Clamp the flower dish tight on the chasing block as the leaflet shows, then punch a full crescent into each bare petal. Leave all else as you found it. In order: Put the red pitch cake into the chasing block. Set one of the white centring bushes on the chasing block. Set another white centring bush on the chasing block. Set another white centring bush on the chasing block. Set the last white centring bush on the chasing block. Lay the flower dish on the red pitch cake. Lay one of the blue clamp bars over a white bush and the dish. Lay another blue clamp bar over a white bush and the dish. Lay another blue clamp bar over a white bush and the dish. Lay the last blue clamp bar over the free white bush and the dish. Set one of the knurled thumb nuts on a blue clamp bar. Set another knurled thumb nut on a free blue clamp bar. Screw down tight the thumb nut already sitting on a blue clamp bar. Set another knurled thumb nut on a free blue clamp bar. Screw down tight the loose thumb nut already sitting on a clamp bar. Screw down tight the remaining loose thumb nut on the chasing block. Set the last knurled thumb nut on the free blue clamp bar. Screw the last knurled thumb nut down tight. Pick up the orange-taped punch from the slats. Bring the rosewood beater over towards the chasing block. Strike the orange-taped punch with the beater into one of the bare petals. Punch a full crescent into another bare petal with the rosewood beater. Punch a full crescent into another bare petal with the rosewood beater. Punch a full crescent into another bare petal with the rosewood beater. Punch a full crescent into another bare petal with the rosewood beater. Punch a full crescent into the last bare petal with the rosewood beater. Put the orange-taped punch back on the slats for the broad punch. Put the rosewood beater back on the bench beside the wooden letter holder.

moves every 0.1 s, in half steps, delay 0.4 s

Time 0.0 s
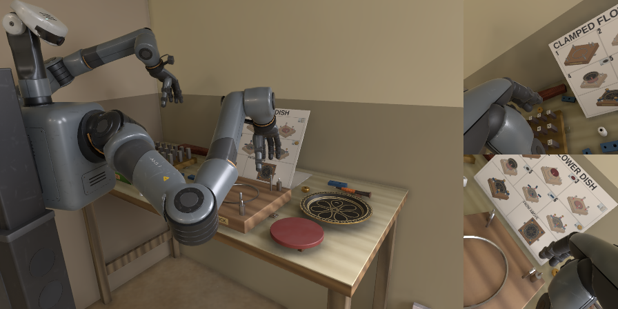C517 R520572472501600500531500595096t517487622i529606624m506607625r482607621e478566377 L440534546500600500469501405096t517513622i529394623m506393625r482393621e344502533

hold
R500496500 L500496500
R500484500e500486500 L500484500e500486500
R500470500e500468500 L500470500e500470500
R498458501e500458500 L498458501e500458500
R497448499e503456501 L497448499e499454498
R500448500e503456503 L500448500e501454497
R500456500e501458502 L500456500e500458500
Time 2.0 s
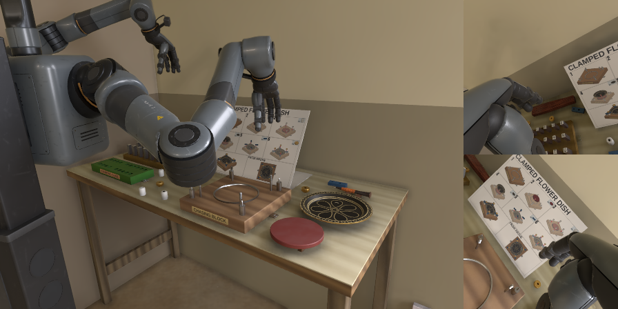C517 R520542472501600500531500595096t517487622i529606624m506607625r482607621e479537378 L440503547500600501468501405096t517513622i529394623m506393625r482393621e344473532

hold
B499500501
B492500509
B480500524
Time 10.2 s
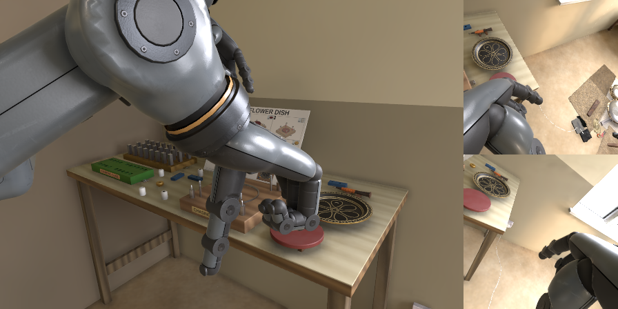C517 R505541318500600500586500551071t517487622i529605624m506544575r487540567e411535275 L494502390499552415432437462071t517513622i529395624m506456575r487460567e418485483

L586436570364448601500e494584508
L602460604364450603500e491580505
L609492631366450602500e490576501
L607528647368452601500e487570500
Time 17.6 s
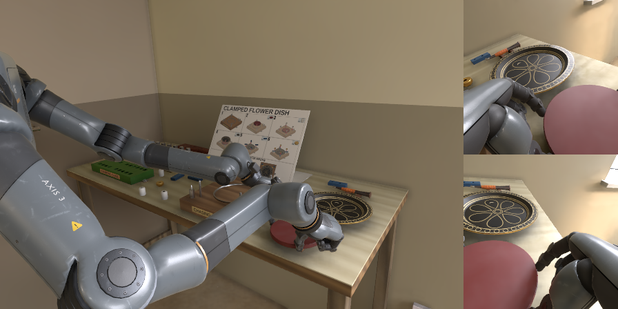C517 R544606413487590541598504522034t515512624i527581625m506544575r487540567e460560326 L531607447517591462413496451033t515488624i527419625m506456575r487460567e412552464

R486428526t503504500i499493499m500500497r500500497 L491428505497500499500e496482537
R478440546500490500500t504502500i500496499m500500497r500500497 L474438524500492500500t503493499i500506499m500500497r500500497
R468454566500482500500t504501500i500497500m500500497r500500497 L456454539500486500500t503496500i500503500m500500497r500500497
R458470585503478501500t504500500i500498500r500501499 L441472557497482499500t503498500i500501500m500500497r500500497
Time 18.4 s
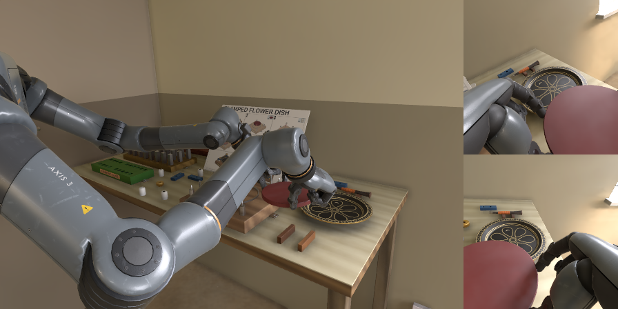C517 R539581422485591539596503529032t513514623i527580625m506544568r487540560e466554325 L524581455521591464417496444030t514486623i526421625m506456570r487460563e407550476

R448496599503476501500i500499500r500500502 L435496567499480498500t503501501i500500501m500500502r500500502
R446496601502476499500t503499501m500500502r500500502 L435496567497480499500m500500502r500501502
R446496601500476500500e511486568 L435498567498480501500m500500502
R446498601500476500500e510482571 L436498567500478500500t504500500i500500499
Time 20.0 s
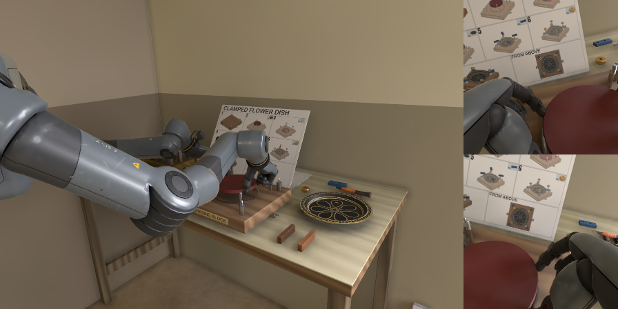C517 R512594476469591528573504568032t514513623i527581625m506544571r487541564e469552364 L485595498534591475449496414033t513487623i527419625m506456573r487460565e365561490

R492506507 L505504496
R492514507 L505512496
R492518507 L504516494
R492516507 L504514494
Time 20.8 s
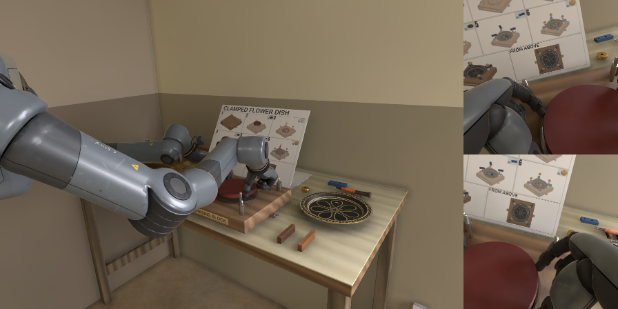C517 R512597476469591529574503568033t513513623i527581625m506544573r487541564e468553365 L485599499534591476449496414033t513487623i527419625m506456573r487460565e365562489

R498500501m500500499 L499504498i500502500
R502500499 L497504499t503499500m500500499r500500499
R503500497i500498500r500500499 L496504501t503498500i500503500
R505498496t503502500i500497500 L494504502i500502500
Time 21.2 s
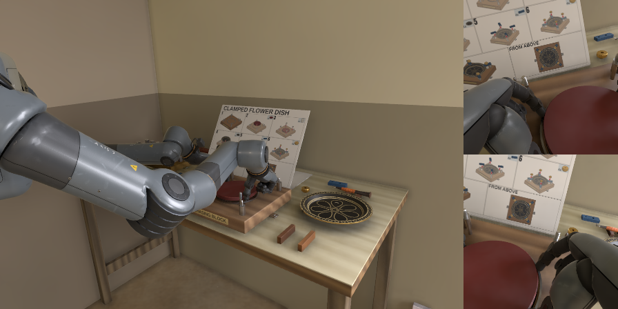C517 R512599476469591529574503568033t514513623i527581625m506544573r487541564e467553365 L485600499535591475449496414033t514487623i527419625m506456573r487460565e365563489

R508500493i500498500 L493502505t501499500i500500501
R510500492t500499500i500501500m500500503r500499503 L492502507m500500501r500500501
R508500493 L493500509
R506500494 L492498507
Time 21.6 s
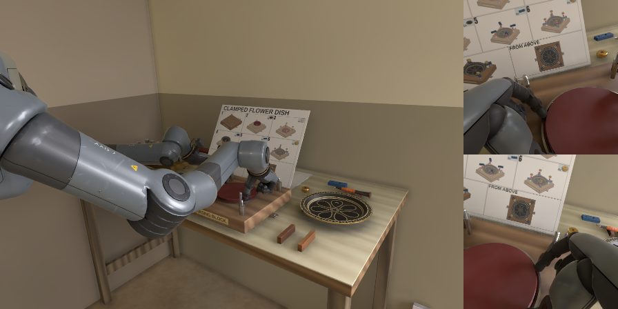C517 R513599476469590529573503568032t516513623i527580625m506544572r487541564e467553365 L484600499535590475449496414032t516487623i526421625m506456572r487460564e364563489

R505500496 Lt500501500i500499499m500500502r500500502
L498500501
hold
hold
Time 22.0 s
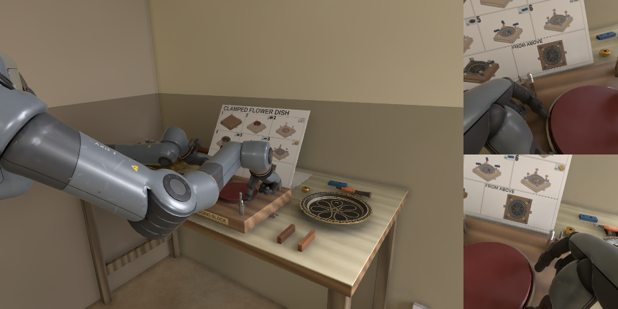C517 R515599474469590529573503568032t517513623i527580625m506544574r487540566e468553364 L483601500535590475449496414031t517486623i526421626m506456573r487460565e362563489

R498468501 L500472500
R493438498 L500442500e502482518
R466434487499496498500 L500416500
R433448473496492495500 L499410498
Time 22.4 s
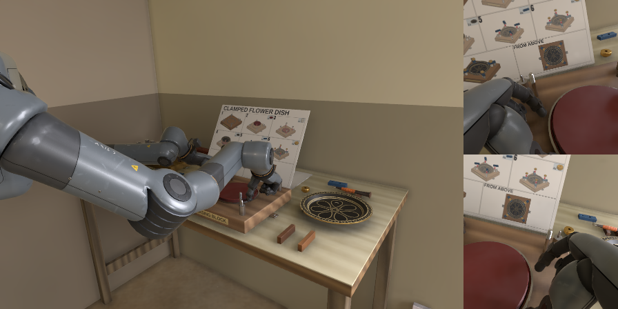C517 R515600474469590529573503568033t517513623i527580625m506544575r487540567e468553364 L482601501535590475449496414032t517487623i527420625m506456575r487460567e361562489

R412468465493480487500e498516439 L499420498
R400488463492470482500e498512441 L500438500
R396502462492468484500 L500466500
R396504462493472486500
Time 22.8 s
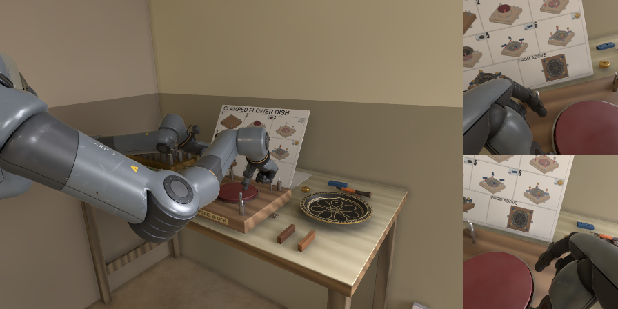C517 R510589472469591528572503569033t517513623i527580625m506544575r487540567e469552360 L482588501535590475449496414032t517487623i527420625m506456575r487460567e362559492

R395506460493474486500
R395506460493474486500
R395508460493474486500
R396508462493474486500
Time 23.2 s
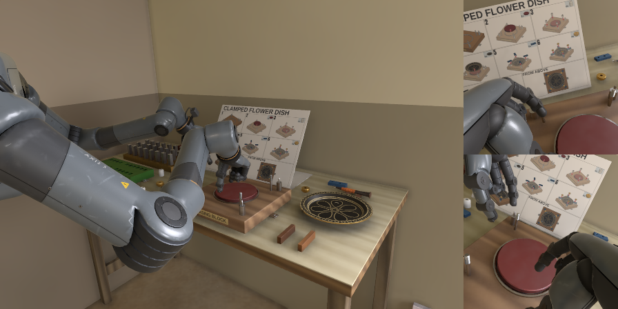C517 R489586463477595519558498582033t517513623i527580625m506544575r487540567e468556348 L482577500535590475449496414032t517487623i527420625m506456575r487460567e364557495

R395508460491474486500
R397506460491476486500
R397506460493476486500e492504482
R402506462493476487500
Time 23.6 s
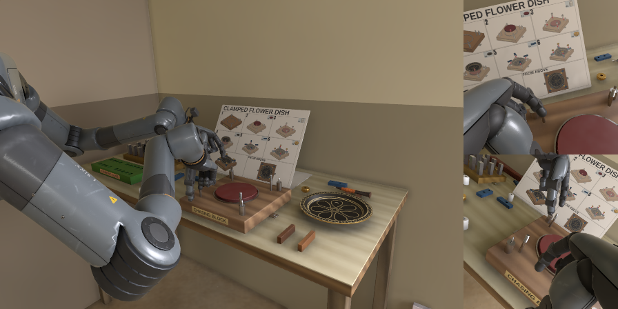C517 R467587454486598511541496591033t517513623i527580625m506544575r487540567e465559339 L482577501535590475449496414032t517487623i527420625m506456575r487460567e364557495

R417504470494480489500
R437504478495484491500
R466502488
R488500496
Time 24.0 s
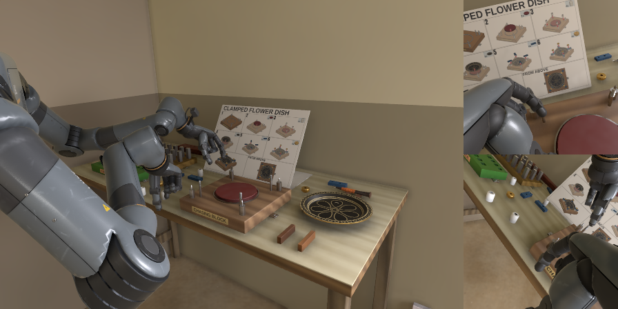C517 R445589445496600504524497597033t517513623i527580625m506544575r487540567e462561334 L482577501535590475449496414032t517487623i527420625m506456575r487460567e364557495

hold
L500500500
R503500501
Lt500503501i500496501m500500504
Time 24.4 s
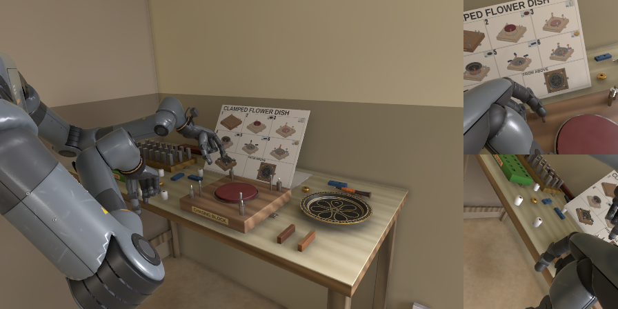C517 R435589441501600501515499599033t517513623i527580625m506544575r487540567e460562333 L482577501535590475449496414032t517487623i527420625m506456575r487460567e364557495

R500500500 Lt500511502i501488502m500495523
Lt500519500i502483501m500471543
Lt500521498i502479498m500448543
Lt500515497m500448526
Lm500462507
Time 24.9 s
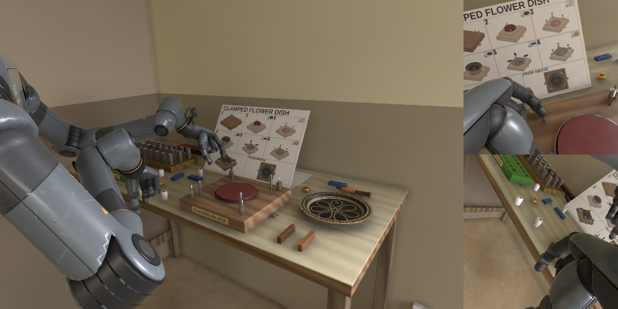C517 R435589441501600501515499599033t517513623i527580625m506544575r487540567e460562333 L482577501535590475449496414033t517488623i527419625m506456576r487460567e364557495

Lm500482500
hold
hold
Lm500499500
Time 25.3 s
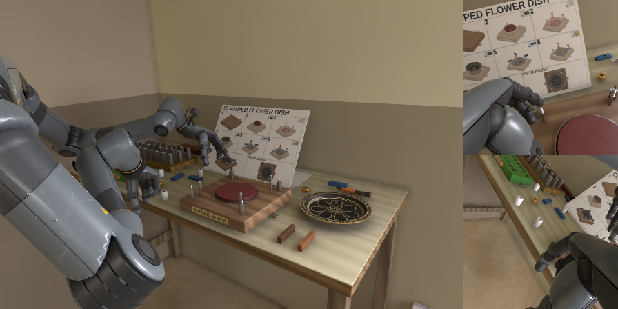C517 R435589441500600501515499599033t517513623i527580625m506544575r487540567e460563333 L482577501535590475449496414089t517510623i529396624m506411625r487460567e364557495

Rt500496501i500505501m500500506
Rt500489501i501511501m500503523
Rt500481500i502520500m500526543
Rt500479498i502518499m500558542
Ri501512498m500559525
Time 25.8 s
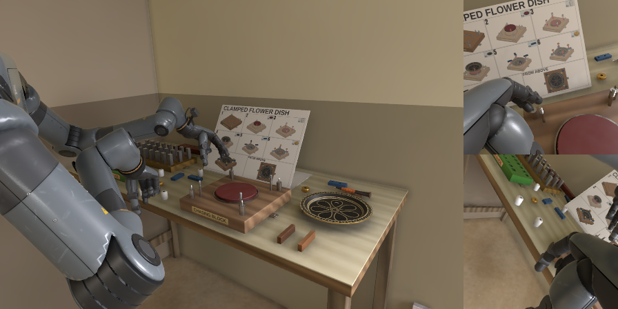C517 R435589441500600501515499599033t517513623i527580625m506544575r487540567e460563333 L482577501535590475449496414096t517512622i529394623m506393625r487460567e364557495

Ri501507498m500535506
Rm500515499
hold
hold
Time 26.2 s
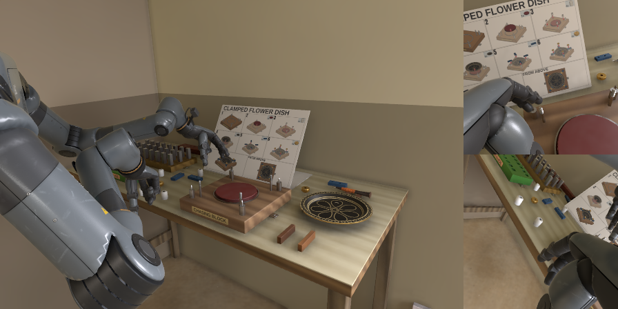C517 R435589441500600501515499599083t516491623i529602625m506581624r487540567e460563333 L482577501535590475449496414096t517512622i529394623m506393625r487460567e364557495

B501500501
B506500508
B514500522
L501502504 B524501538
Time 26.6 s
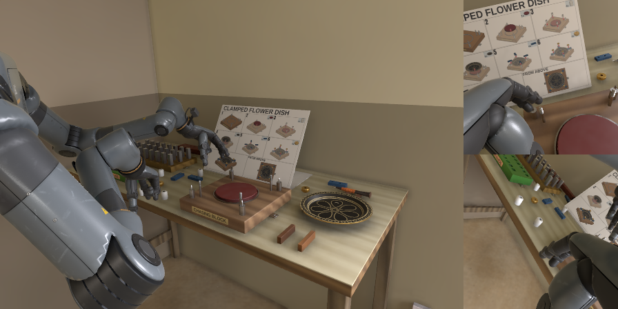C517 R435589441500600501515499599096t516487622i529607623m506606624r487540567e460563333 L482577501535590475449496414096t517512622i529394623m506393625r487460567e364557495

B533502551
R502502506 L501504508 B540502560
R500502506 B545503566
R499500503500498500500 B548503571
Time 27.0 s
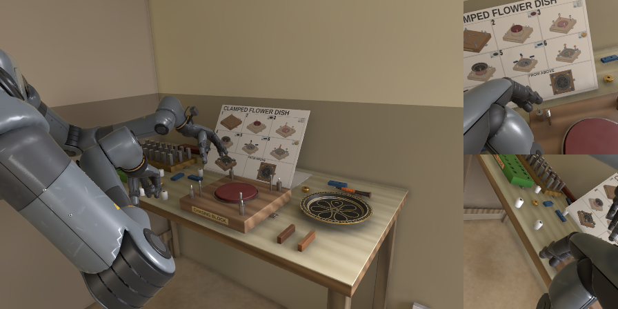C517 R435589445501600501511499599096t516487622i529607623m506607624r487540567e463563337 L480576506536590477453496412096t517512622i529394623m506393625r487460567e364557496

B549504575
L498500501 B549504573
B546503568
B542503560
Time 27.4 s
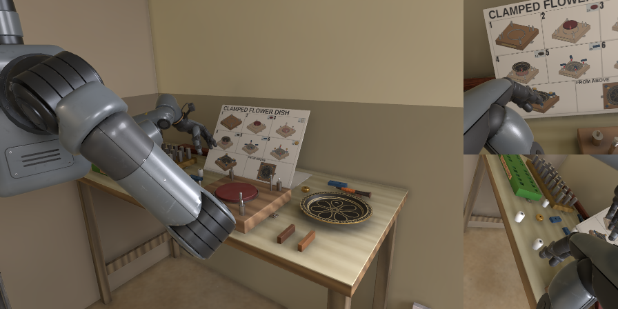C517 R437589467500600501493499600096t516487622i529607623m506607624r487540567e483563364 L470577536539590484470496405096t517512622i529394623m506393625r487460567e357556503

B535502551
B528502540
B519501526
L501498496 B509501512
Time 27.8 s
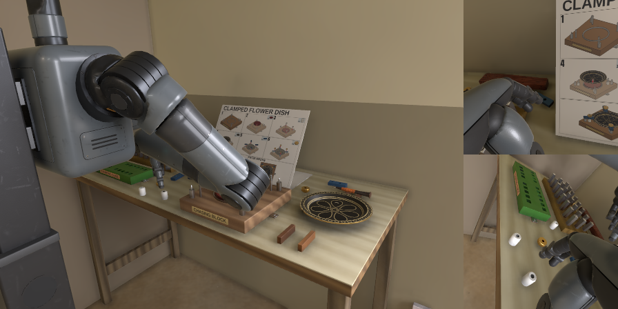C517 R435589493500600501471499596096t516487622i529607623m506607624r487540567e502562402 L451577567542590492491496400096t517512622i529394623m506393625r487460567e348556510

R502498495500502500500 L504498494
hold
hold
hold
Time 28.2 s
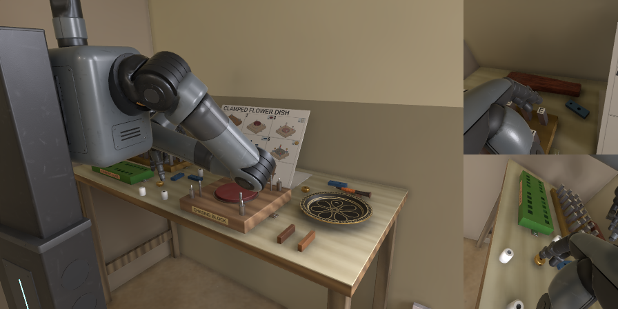C517 R431589506500600501460499592096t516487622i529607623m506607624r487540567e509562426 L440577581543590497502496400096t517512622i529394623m506393625r487460567e342556514

R499502503
hold
L499498498
hold
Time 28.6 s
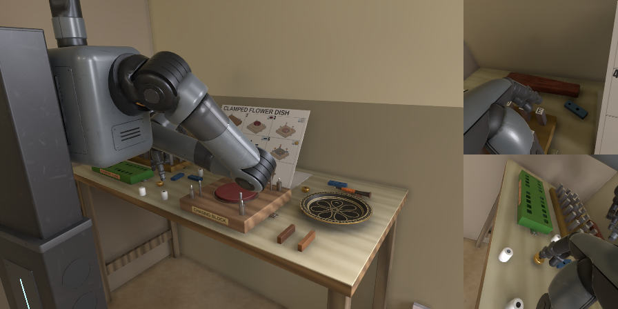C517 R432589505500600501461499592096t516487622i529607623m506607624r487540567e509562426 L441577580543590497502496400096t517512622i529394623m506393625r487460567e343557514

hold
B500500500
R500502500t501501500i500498500m500498500
R504516499t500506502i499493502m500492501
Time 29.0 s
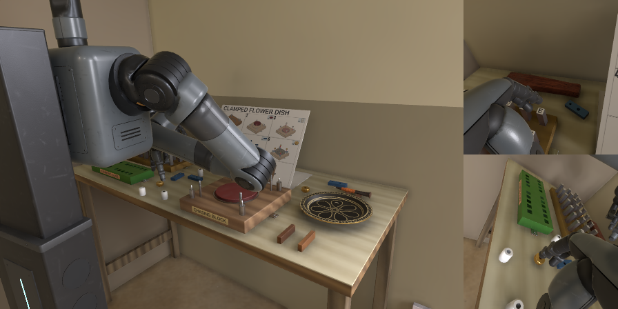C517 R431589505500600501461499592096t516487622i529607623m506607624r487540567e509563427 L440577581543590497502496400096t517512622i529394623m506393625r487460567e343557514

R508532497500502500500t500511501i499488501m500487500
R509540497t500515501i499485501m500488500
R507538495500502500500t500513500m500489500
R506524498t500511500i499489500m500488500
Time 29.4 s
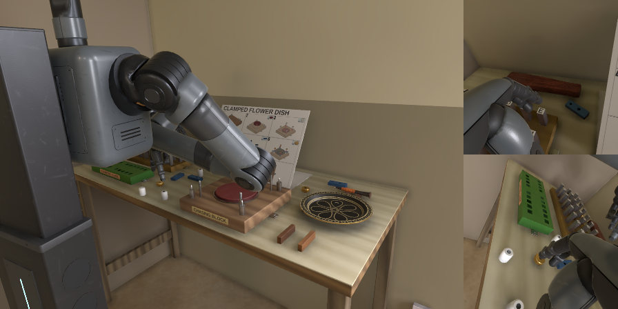C517 R431590505500600501461499592096t517488622i529605624m506606624r487540567e509563427 L440577581543590497502496400096t517512622i529394623m506393625r487460567e343557514

Rt500512500i499489500m500488500
Rt500513500i499489500m500488500
Rt500502500i500500499m500499500
Rt501514498i500494499m500493498r500500498
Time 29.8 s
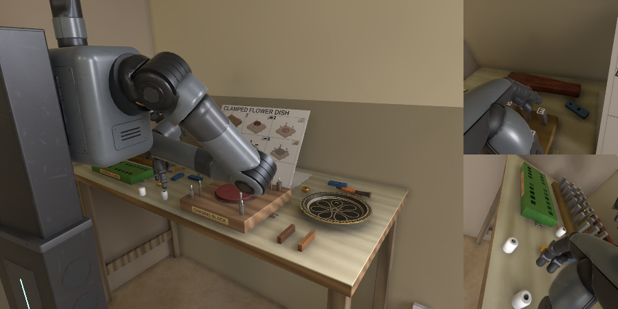C517 R433598504500600501462500593069t517504624i527589625m506591625r487540567e509563423 L440577581543590497502496400096t517512622i529394623m506393625r487460567e343557514

Rt500501500i500496500m500496500r500501500
Rt500503500
Rt500509499i500495500m500495500r500501500
Rt500499500i500499500m500499500r500500501
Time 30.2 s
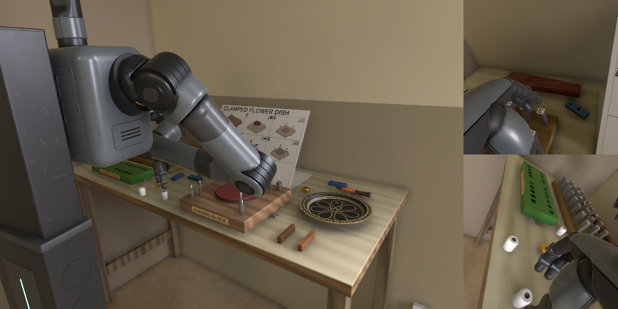C517 R433598504500600501462499593050t517514624i527580625m506580625r487540567e509564422 L440577581543590497502496400096t517512622i529394623m506393625r487460567e343557514

Rt500499500
hold
hold
Rt500499500
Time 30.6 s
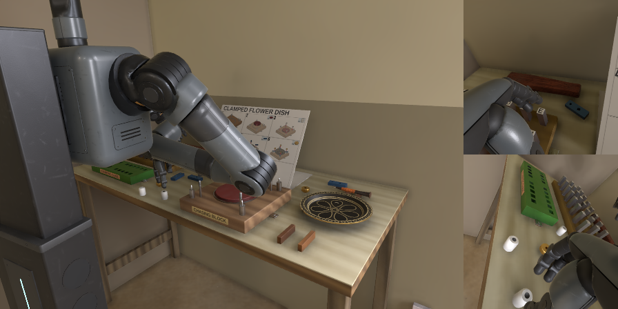C517 R433598504500600501462499593034t517523623i526574625m506573624r487541566e509564422 L440577581543590497502496400096t517512622i529394623m506393625r487460567e343557514

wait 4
R499518498t500502500i500498500m500498500
R501534497t500503500i500499500m500499500r500500499
R502536499t500507499i500497499m500497499r500500497
R500532500t500501500i500499500m500499500r500499500
R500530500t500504500i500497500m500497500r500500499
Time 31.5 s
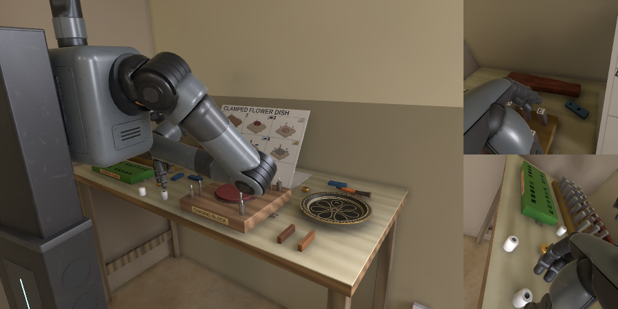C517 R433598504500600501462499593039t517519623i526574625m506574624r487541567e509564422 L440577581543590497502496400096t517512622i529394623m506393625r487460567e343557514

R500526500t500498501i500500501m500500501r500500501
R500516500
Ri500501500r500500501
hold
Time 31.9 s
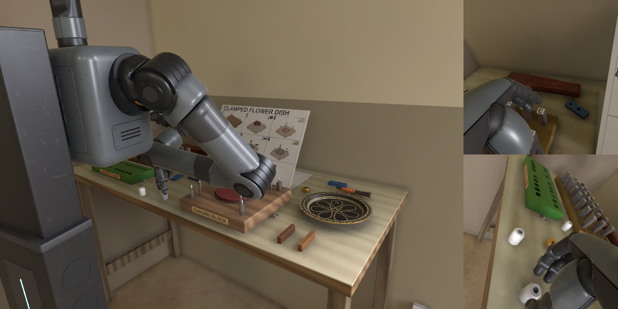C517 R433605504500600500462500593032t517524623i526572624m506572624r487540565e508565420 L440577581543590497502496400096t517512622i529394623m506393625r487460567e343557514

Rt500503500i500496500m500497500
Rt500509500i499490500m500491500
Rt500507500i499493500m500494500
Rt500506499i500498499m500497499r500500499
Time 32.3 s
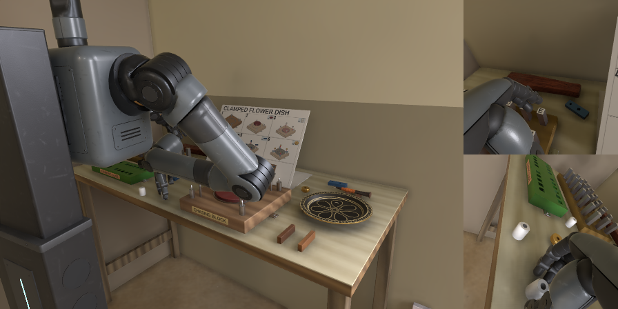C517 R433609504500600501462499593033t517522624i526572625m506572625r487540566e508565419 L440577581543590497502496400096t517512622i529394623m506393625r487460567e343557514

Rt500501500i500497500m500498500r500500501
Rt500504500i500495500m500495500
Rt500498500i500496500
Rt500503499i500499499m500500499r500500499
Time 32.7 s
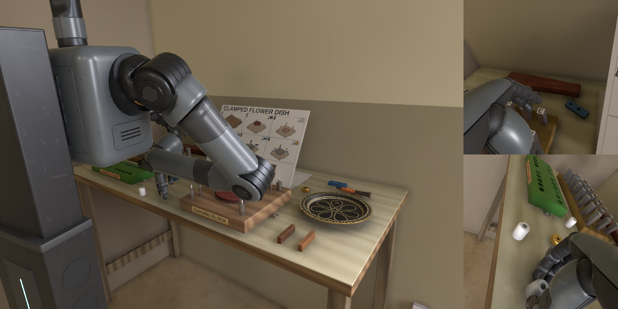C517 R433609504500600501462499593020t517529624i525564625m506565625r487540567e508565419 L440577581543590497502496400096t517512622i529394623m506393625r487460567e343557514

Rt501509498i500498499m500499499r500500498
Rt501515496i500496498m500497498r500500497
Ri500494498m500495498r500500497
Ri499493498m500494498r500500497
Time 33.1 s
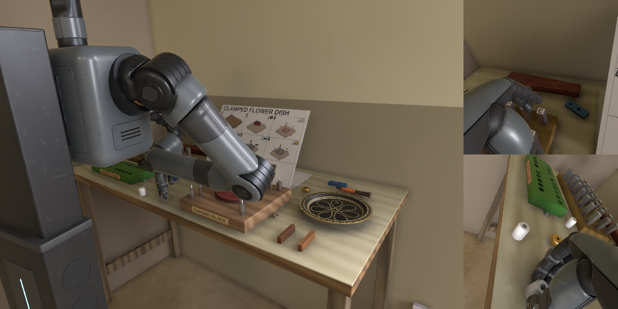C517 R433609504500600501462499593018t517528624i525562625m506562625r487540567e508565419 L440577581543590497502496400096t517512622i529394623m506393625r487460567e343557514

Rr500500497
Rr500500497
Rr500500497
hold
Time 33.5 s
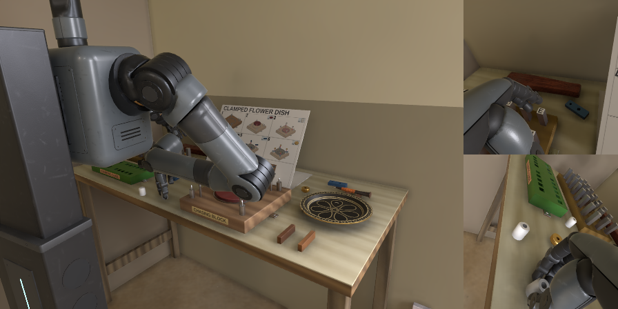C517 R433609504500600501462499593015t516532623i525563624m506563624r487540564e508565419 L440577581543590497502496400096t517512622i529394623m506393625r487460567e343557514

Rt502512497r500501497
hold
hold
Rr500501498
hold
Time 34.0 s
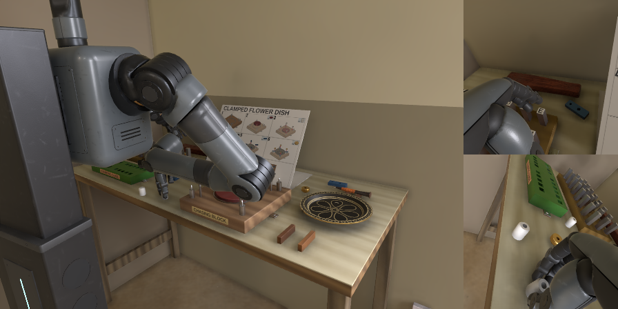C517 R433609504500600501462499593015t516532623i525563624m506563624r487540560e508565419 L440577581543590497502496400096t517512622i529394623m506393625r487460567e343557514

hold
R506474498 L492504484504520501500t500491502i499506501m500502500
R520448497 L484510467509542501500t500485502i499512501m500508500
R550444491500496500500 L478514455513554500500t500483502i499515501m500512500
R578456486500490500500e567438466 L478516450513560500500t500487500i499513500m500512500
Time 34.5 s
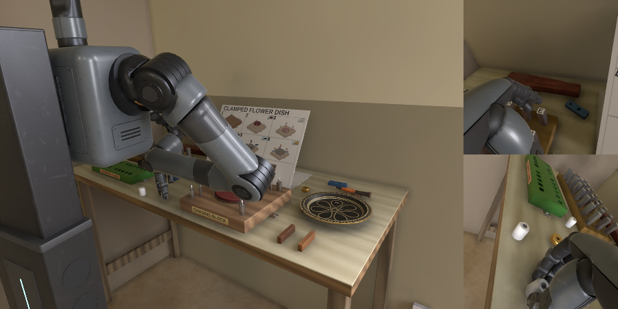C517 R433609504500600501462499593015t517532623i525563625m506563624r487542557e508565419 L440577581543590497502496400096t517512622i529394623m506393625r487460567e343557514

R596468483501486502500e573420455 L480518448513564502500t500489500i499512500m500512500
R603474485501486502500e568412453 L480516448513564502500t500487500i499512500m500512500
R603476485500486500500 L478516448513564502500i499512500m500512500
R600476484499486498500 L476516449513564502500t500494500i500505500m500512500
